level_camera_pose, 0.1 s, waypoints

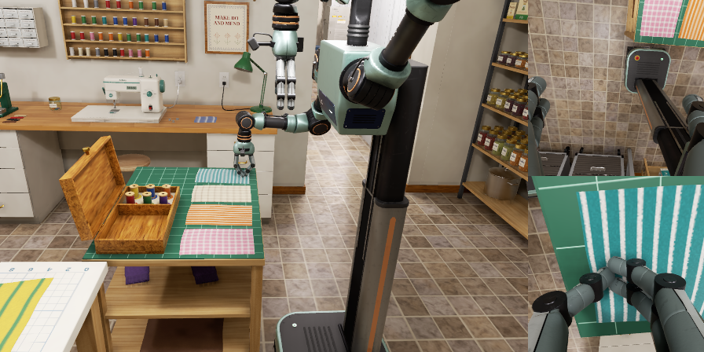R -66 704 1661, -1 100 0, -100 -1 -2, 0, tips 0 -10 146, 12 1 147, -12 0 147. L 49 211 970, 0 100 0, -8 0 100, 126, tips 0 75 145, 12 -74 147, -12 -74 147. Base. Camera 1582, 1 40 92, 100 -3 0
R483676665499600500400499498000t500500500i500500500m500500500 L512553492500600500492500600126t500500500i500500500m500500500 B500500500

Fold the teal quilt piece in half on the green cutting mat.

R482674665500600500400500498000t500507500m500499500 L512553493
